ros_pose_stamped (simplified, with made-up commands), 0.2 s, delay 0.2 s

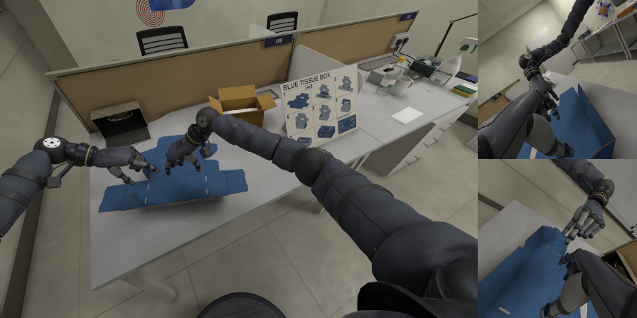R 574 84 85, 2 3 -100, 2 100 3, 60, tips 15 -4 124, 15 98 125, 6 44 74, -10 41 65, -21 39 59. L 548 201 120, -3 -39 -92, -2 92 -39, 55, tips 15 1 125, 15 -94 126, 6 -44 74, -10 -40 66, -21 -39 59. Base. Head -12 48. Camera 127 -16 606, 65 -14 -74, -21 -98 0
right_pose: {position: {x: 0.5743, y: 0.0837, z: 0.0845}, orientation: {x: 0.010, y: 1.000, z: 0.017, w: 0.009}}
right_gripper: {position: 0.0605}
right_thumb: {thumb_x: 0.0148, thumb_y: -0.0044, thumb_z: 0.1245}
right_index: {index_x: 0.0150, index_y: 0.0982, index_z: 0.1254}
right_middle: {middle_x: 0.0061, middle_y: 0.0438, middle_z: 0.0739}
right_ring: {ring_x: -0.0096, ring_y: 0.0406, ring_z: 0.0654}
right_little: {little_x: -0.0211, little_y: 0.0389, little_z: 0.0592}
left_pose: {position: {x: 0.5477, y: 0.2012, z: 0.1201}, orientation: {x: 0.007, y: -0.979, z: 0.201, w: 0.014}}
left_gripper: {position: 0.0550}
left_thumb: {thumb_x: 0.0147, thumb_y: 0.0014, thumb_z: 0.1248}
left_index: {index_x: 0.0148, index_y: -0.0936, index_z: 0.1255}
left_middle: {middle_x: 0.0059, middle_y: -0.0436, middle_z: 0.0739}
left_ring: {ring_x: -0.0097, ring_y: -0.0400, ring_z: 0.0661}
left_little: {little_x: -0.0213, little_y: -0.0393, little_z: 0.0593}
base: {forward: 0.0000, left: 0.0000, turn_left: 0.000}
head: {pan: -0.215, tilt: 0.837}

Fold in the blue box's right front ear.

right_pose: {position: {x: 0.4921, y: 0.0474, z: 0.0899}, orientation: {x: 0.024, y: 0.993, z: 0.112, w: 0.036}}
right_gripper: {position: 0.0616}
right_thumb: {thumb_x: 0.0146, thumb_y: -0.0056, thumb_z: 0.1245}
right_index: {index_x: 0.0146, index_y: 0.0992, index_z: 0.1253}
right_middle: {middle_x: 0.0061, middle_y: 0.0439, middle_z: 0.0742}
right_ring: {ring_x: -0.0097, ring_y: 0.0407, ring_z: 0.0648}
right_little: {little_x: -0.0206, little_y: 0.0387, little_z: 0.0592}
left_pose: {position: {x: 0.5604, y: 0.1831, z: 0.1138}, orientation: {x: 0.016, y: -0.996, z: 0.078, w: -0.048}}
left_gripper: {position: 0.0399}
left_thumb: {thumb_x: 0.0149, thumb_y: -0.0112, thumb_z: 0.1251}
left_index: {index_x: 0.0150, index_y: -0.0798, index_z: 0.1259}
left_middle: {middle_x: 0.0059, middle_y: -0.0436, middle_z: 0.0714}
left_ring: {ring_x: -0.0097, ring_y: -0.0400, ring_z: 0.0637}
left_little: {little_x: -0.0214, little_y: -0.0393, little_z: 0.0581}
base: {forward: -0.0001, left: 0.0000, turn_left: -0.001}
head: {pan: -0.217, tilt: 0.837}
